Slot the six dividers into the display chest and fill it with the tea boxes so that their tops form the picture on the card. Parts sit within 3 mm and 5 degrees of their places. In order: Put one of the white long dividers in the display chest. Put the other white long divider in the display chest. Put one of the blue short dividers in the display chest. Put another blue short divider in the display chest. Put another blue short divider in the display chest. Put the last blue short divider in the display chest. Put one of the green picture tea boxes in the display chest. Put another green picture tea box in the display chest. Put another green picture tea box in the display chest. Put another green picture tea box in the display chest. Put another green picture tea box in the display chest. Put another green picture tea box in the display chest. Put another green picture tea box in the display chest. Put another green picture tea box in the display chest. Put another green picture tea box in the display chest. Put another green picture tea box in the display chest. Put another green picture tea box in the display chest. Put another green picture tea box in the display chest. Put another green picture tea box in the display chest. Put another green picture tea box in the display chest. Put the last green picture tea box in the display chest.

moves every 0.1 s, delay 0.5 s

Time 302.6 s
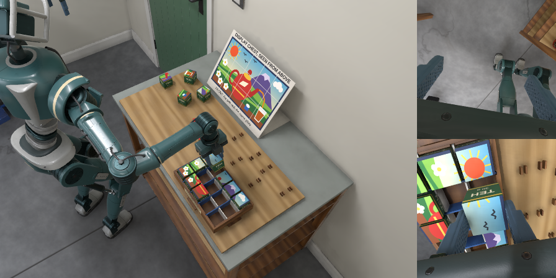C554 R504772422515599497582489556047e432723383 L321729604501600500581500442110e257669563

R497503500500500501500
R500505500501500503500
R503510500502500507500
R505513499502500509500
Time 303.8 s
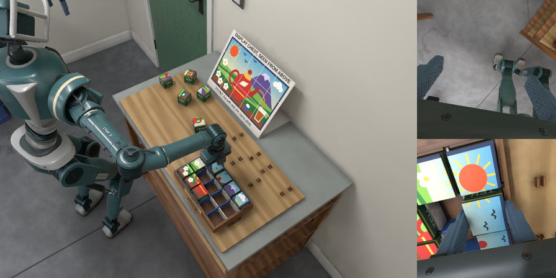C554 R505786421501600500583499556047e438721387 L321729604501600501581500442110e257669563

hold
hold
hold
hold
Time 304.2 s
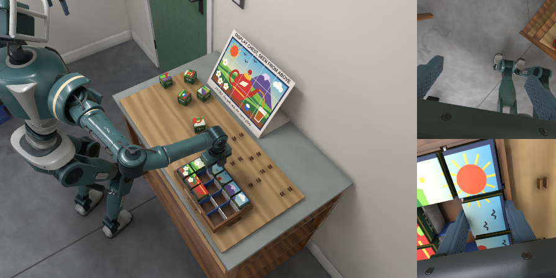C554 R505788421501600501583499556047e438721388 L321729604501600501581500442110e257669563

hold
R500496500
R500488500e499503499
R500482500e499503499
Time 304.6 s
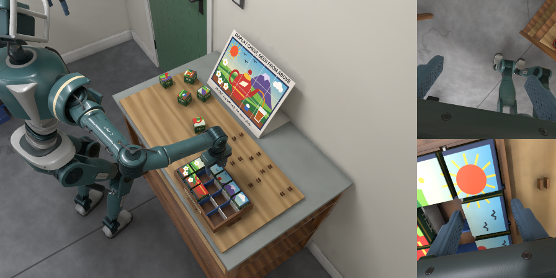C554 R505788421500600501583499556064e438721388 L321729604501600501581500442110e257669563

R500479501e499501499
R498483508500499501500e502500502
R495492521500498501500
R493498537500496500500
R489500550499494500500
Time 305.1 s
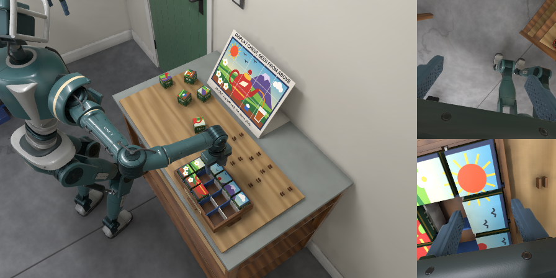C554 R505786421500600501583499556064e438721387 L321729604501600501581500442110e257669563

R487499558500492500500
R486500560500492500500
R486500560500493500500
R486500562500493500500
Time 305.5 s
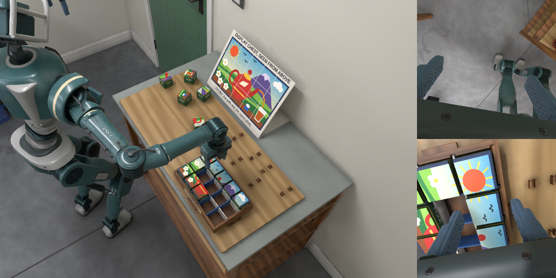C554 R504779426500600501582500557064e439721388 L321729604501600501581500442110e257669563

R487500561501492500500
R487499561501492500500
R487499560501493500500
R487499561500492500500e517488547
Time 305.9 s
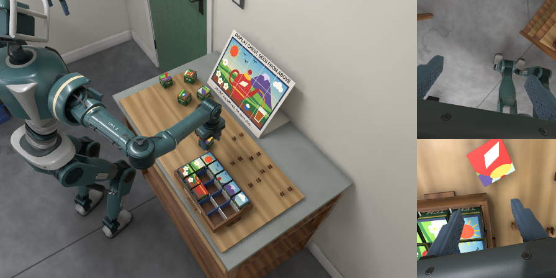C554 R499779449500600500576500565064e446718396 L321729604501600501581500442110e257669563

R487500561500492500500
R487499561500493500500
R486500561501493500500
R486500561501492500500
